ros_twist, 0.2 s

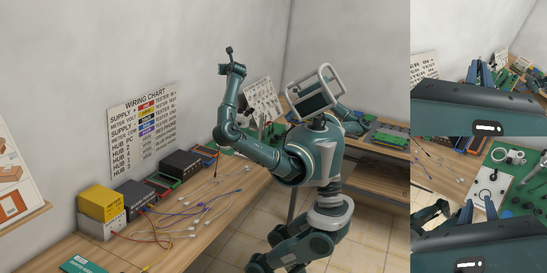R 292 -390 259, 54 39 -74, 59 -81 -1, 26. L 472 19 594, 62 -75 -22, -77 -64 -1, 9. Base. Camera -373 1605 1087, 46 -78 -43, -85 -53 4

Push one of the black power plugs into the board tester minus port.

right_twist: {linear: {x: 0.000, y: 0.000, z: 0.000}, angular: {x: 0.00, y: 0.00, z: 0.00}}
right_gripper: {position: 0.026}
left_twist: {linear: {x: 0.000, y: 0.000, z: 0.000}, angular: {x: 0.00, y: 0.00, z: 0.00}}
left_gripper: {position: 0.000}
cmd_vel: {linear: {x: 0.000, y: 0.000}, angular: {z: 0.00}}
